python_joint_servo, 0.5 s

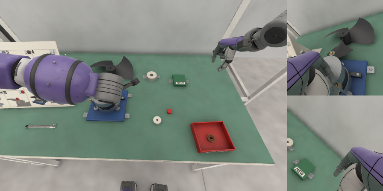R joints 86 64 -71 104 65 -60 29, 530 -268 203, 0 0 -100, 97 23 0, 22, tips 15 21 124, 15 73 126, 7 43 74, -10 40 66. L joints 93 43 -107 128 41 -98 135, 386 157 90, 0 -7 -100, -72 -69 5, 0, tips 17 -35 106, 19 -55 108, 6 -44 70, -10 -40 61. Torso joints 506. Base. Head 4 55. Camera 112 5 540, 57 4 -82, 8 -100 0
right.servo_j([1.497, 1.116, -1.240, 1.810, 1.135, -1.053, 0.507])
right.gripper.move(0.022)
right.move_thumb(0.015, 0.021, 0.124)
right.move_index(0.015, 0.073, 0.126)
right.move_middle(0.007, 0.043, 0.074)
right.move_ring(-0.010, 0.040, 0.066)
left.servo_j([1.624, 0.754, -1.870, 2.240, 0.707, -1.717, 2.360])
left.gripper.move(0.000)
left.move_thumb(0.017, -0.035, 0.106)
left.move_index(0.019, -0.055, 0.108)
left.move_middle(0.006, -0.044, 0.070)
left.move_ring(-0.010, -0.040, 0.061)
torso.move(0.506)
base.move(0.000, 0.000, 0.000)
head.move(0.075, 0.961)

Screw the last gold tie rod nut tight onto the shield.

right.servo_j([1.500, 1.118, -1.237, 1.813, 1.137, -1.055, 0.507])
right.move_index(0.015, 0.072, 0.126)
right.move_middle(0.007, 0.044, 0.073)
left.servo_j([1.774, 1.034, -2.048, 2.287, 0.543, -0.994, 1.473])
left.move_thumb(0.018, -0.040, 0.104)
left.move_index(0.020, -0.049, 0.105)
left.move_middle(0.006, -0.044, 0.064)
left.move_ring(-0.010, -0.042, 0.057)
torso.move(0.505)
